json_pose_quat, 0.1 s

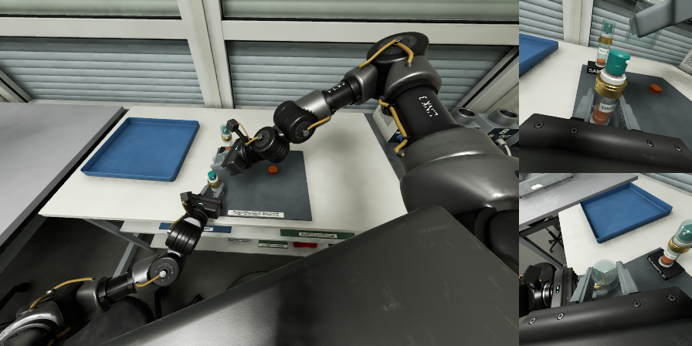R 510 -28 968, 50 64 -58, 79 -61 0, 38. L 498 4 860, 81 -54 -21, -55 -83 1, 36. Head -20 53. Camera 120 -26 1390, 57 -21 -80, -35 -94 0
{"right": {"position": [0.510, -0.028, 0.968], "rotation": [0.202, -0.798, -0.389, -0.413], "gripper": 0.038}, "left": {"position": [0.498, 0.004, 0.860], "rotation": [0.186, 0.744, -0.222, 0.602], "gripper": 0.036}, "head": [-0.352, 0.921]}

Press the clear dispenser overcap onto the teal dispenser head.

{"right": {"position": [0.497, 0.000, 0.971], "rotation": [0.192, -0.808, -0.368, -0.418], "gripper": 0.000}, "left": {"position": [0.498, 0.004, 0.859], "rotation": [0.186, 0.745, -0.222, 0.600], "gripper": 0.001}, "head": [-0.350, 0.921]}
